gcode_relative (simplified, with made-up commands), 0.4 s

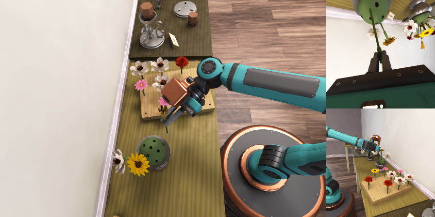R 583 49 284, 56 75 -35, -80 60 0, 10. Base. Camera 484 285 888, 18 -42 -89, -97 -22 -9

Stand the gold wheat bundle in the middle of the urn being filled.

G91 G1 X34.5 Y47.9 Z8.5 A0.1 B0.1 C4.9 S0.2
